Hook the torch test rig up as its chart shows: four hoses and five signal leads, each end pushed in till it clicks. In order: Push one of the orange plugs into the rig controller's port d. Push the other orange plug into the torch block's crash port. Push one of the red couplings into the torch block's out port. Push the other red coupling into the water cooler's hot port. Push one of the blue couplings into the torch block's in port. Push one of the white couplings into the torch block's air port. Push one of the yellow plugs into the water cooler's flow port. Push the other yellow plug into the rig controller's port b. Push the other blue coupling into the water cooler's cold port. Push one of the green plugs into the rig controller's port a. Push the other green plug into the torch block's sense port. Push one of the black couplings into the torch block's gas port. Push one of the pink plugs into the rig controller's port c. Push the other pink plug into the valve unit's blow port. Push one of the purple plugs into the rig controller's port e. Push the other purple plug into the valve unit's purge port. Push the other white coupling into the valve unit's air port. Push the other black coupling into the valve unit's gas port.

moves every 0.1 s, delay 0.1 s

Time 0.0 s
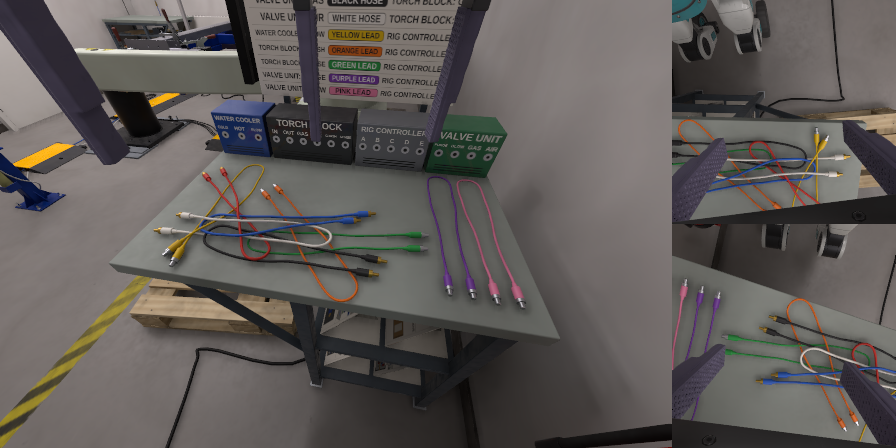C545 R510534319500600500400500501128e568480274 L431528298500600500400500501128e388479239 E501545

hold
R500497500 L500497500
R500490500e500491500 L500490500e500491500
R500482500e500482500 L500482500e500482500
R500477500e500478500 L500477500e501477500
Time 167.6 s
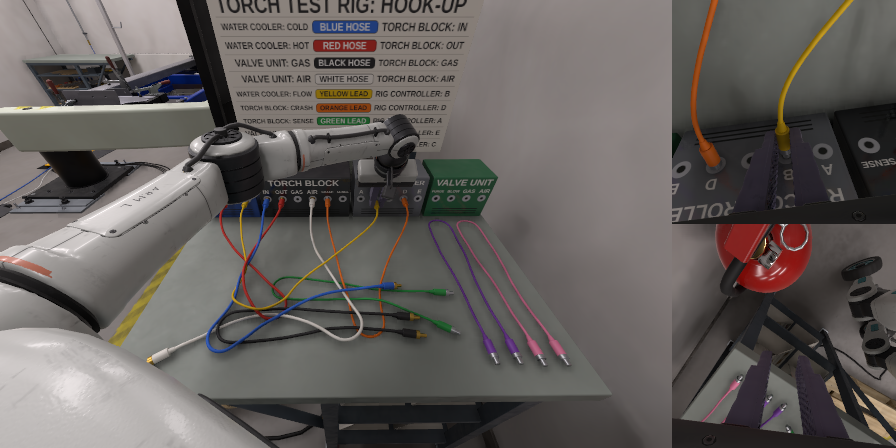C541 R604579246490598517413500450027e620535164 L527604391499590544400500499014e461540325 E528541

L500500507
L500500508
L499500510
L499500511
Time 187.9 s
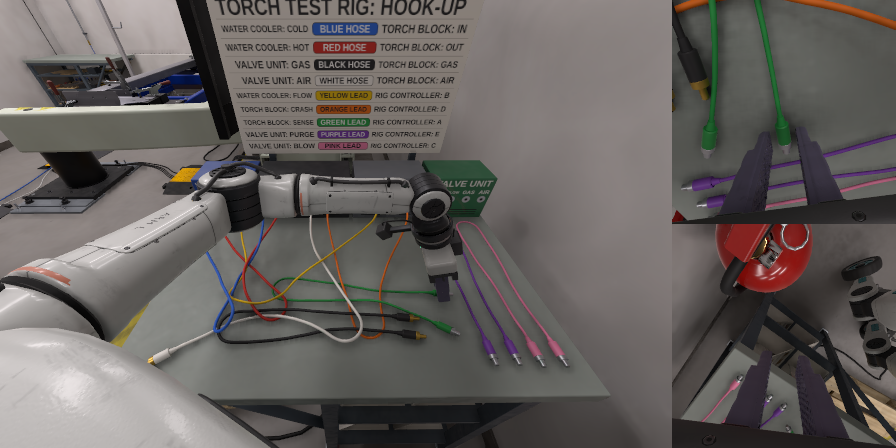C541 R604580247490598517413500450027e620535163 L557620327534594497509500600027e459554324 E528541

hold
L500500500500500500473
hold
hold
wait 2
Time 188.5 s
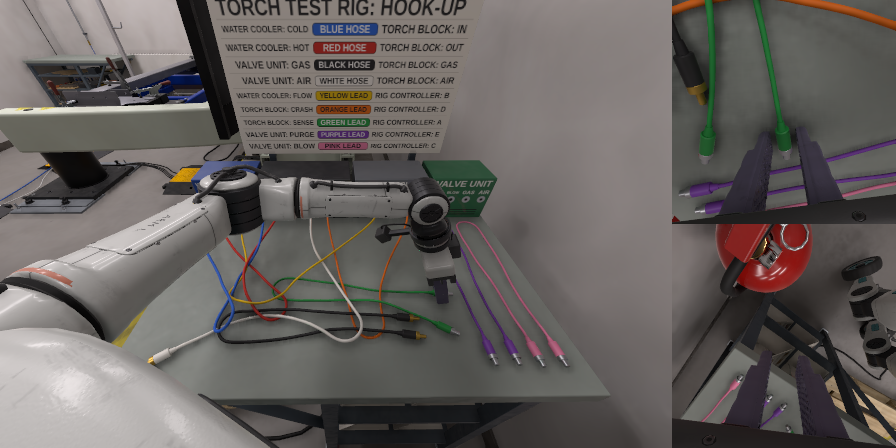C541 R604580247490598517413500450027e620535164 L557621327534594497509500600023e459554324 E528541

hold
hold
hold
L500481501500499500500
L497464504500496500500
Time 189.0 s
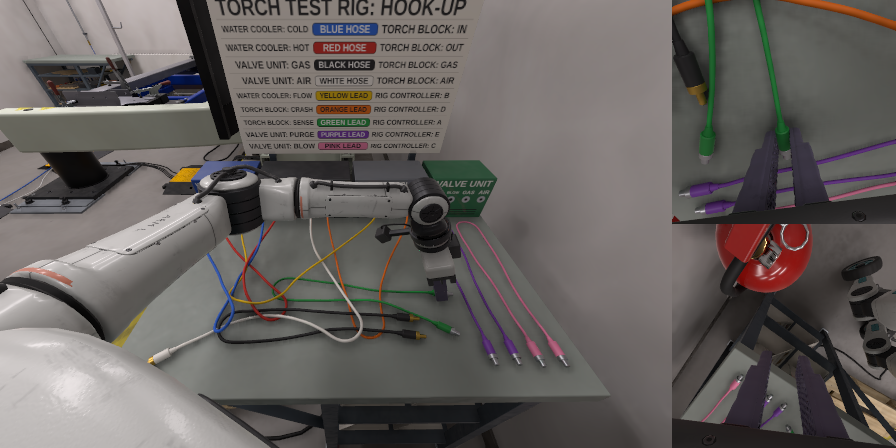C541 R604580247490598517413500450027e620535164 L557621327534594497508500600014e459554324 E528541

L486459517500484500500e485475507
L473464531500470500500e476478507
L466471540500462499500e472484505
L464478544500459499500e475487503
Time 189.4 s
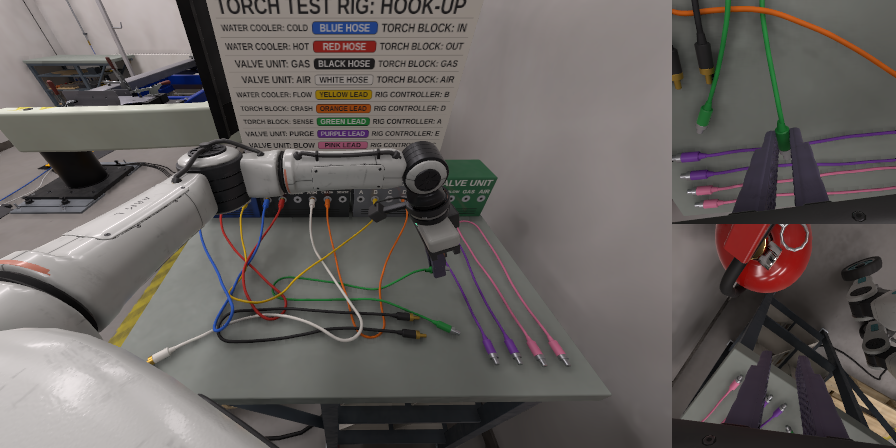C541 R604579247490598517413500450027e620535163 L549603336534594509477499597014e450544327 E528541

L463485545500458500500e480489502
L463490545500458500500e486491501
Re500502501 L463495545500458500500e491494501
L463500545500458500500e496497500
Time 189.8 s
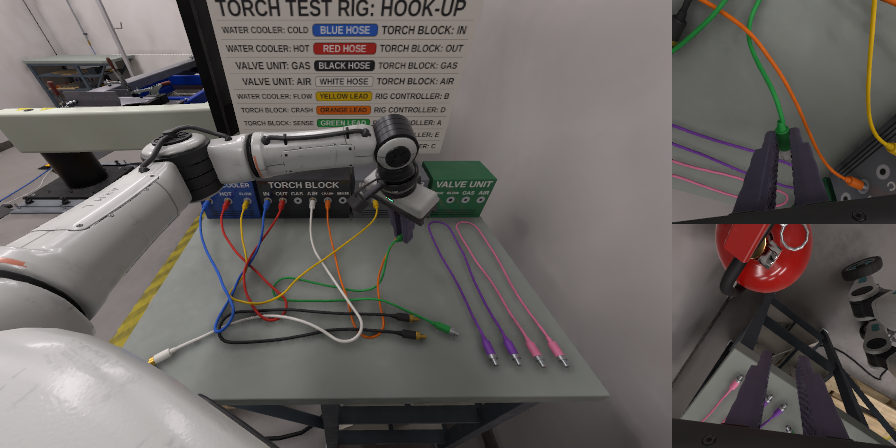C541 R604580247490598517413500450027e620535163 L535599353525593526429500571014e444542328 E528541

L464506545501459500500e501501500
L468507544501461500500e507498500
L477512541501472500500e512502500
L488513538501484500500
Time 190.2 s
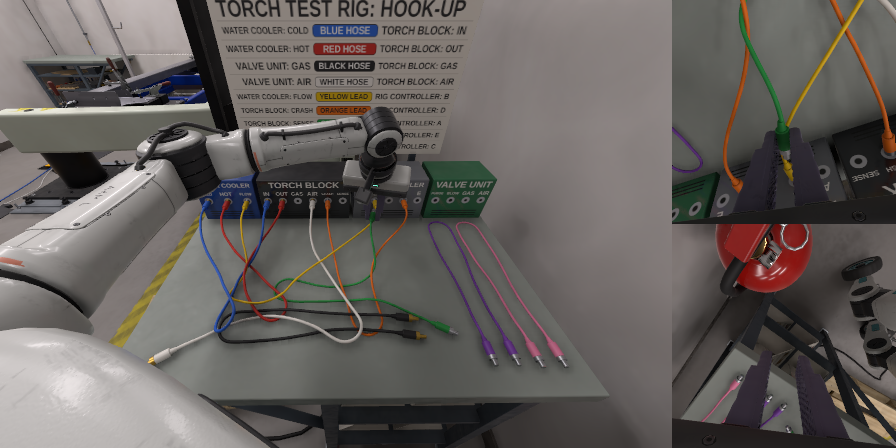C541 R604580247490598517413500450027e620535163 L520600373506593536401500516014e444541328 E528541

L495513532501492500500
L499512525501496500500
L501507514
hold
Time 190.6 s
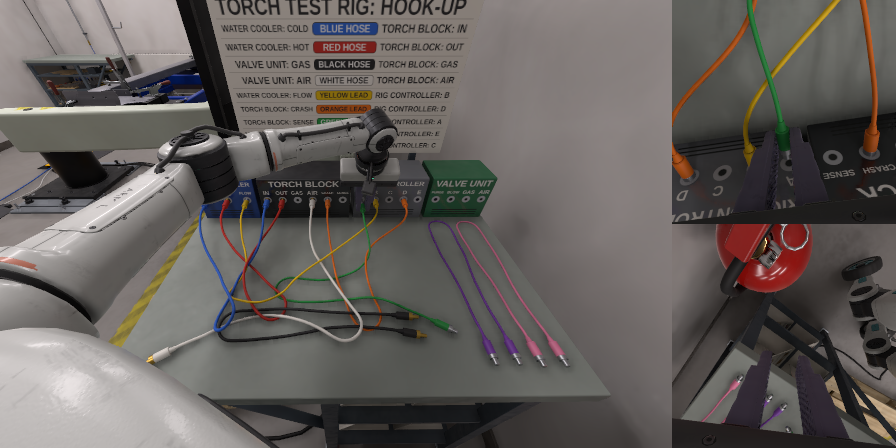C541 R604579247490598517413500450027e620535164 L517605387500593537400500499014e451542327 E528541

hold
L499500500
hold
hold
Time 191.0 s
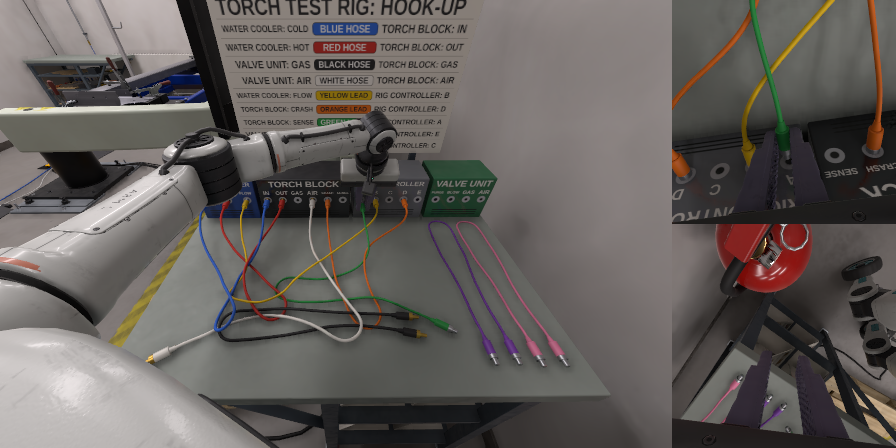C541 R604579247490598517413500450027e620535164 L517605388500593537400500499014e451543327 E528541

hold
hold
hold
hold
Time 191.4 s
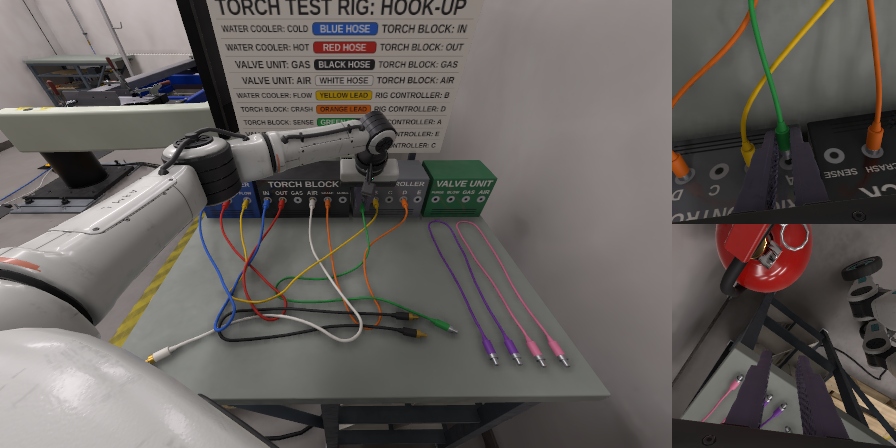C541 R604579247490598517413500450027e620535164 L517605388500593537400500500014e451543327 E528541

hold
hold
hold
hold
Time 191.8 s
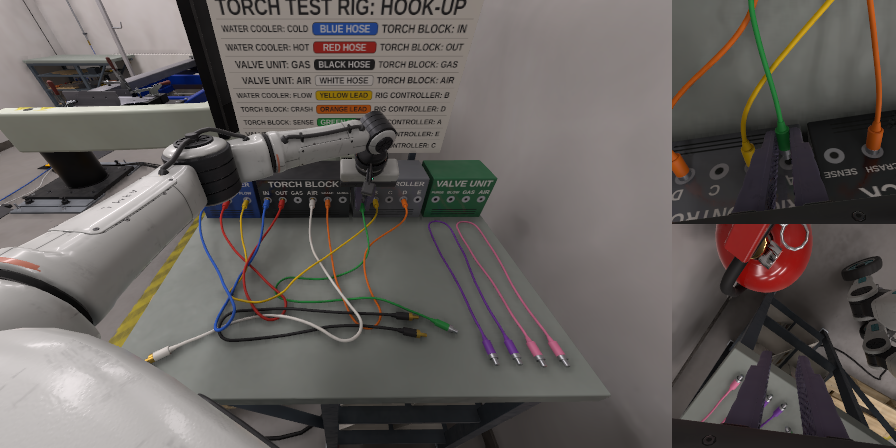C541 R604579247490598517413500450027e620535164 L517605388500593537400500500014e451543327 E528541

hold
hold
hold
L500500501
